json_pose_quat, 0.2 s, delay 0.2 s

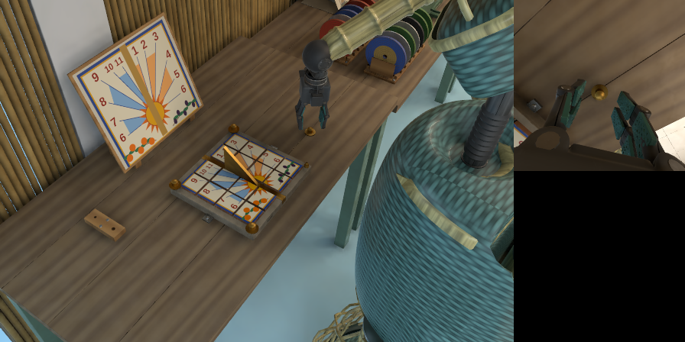R 588 -256 52, 0 0 -100, -65 -76 0, 56. Base. Camera -109 682 1095, 47 -48 -74, -71 -71 0
{"arm": {"position": [0.588, -0.256, 0.052], "rotation": [0.001, -0.937, 0.349, 0.000], "gripper": 0.056}, "base": [0.000, 0.000, 0.000]}

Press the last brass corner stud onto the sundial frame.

{"arm": {"position": [0.587, -0.256, 0.049], "rotation": [0.000, -0.936, 0.351, 0.001]}, "base": [0.000, 0.000, -0.001]}
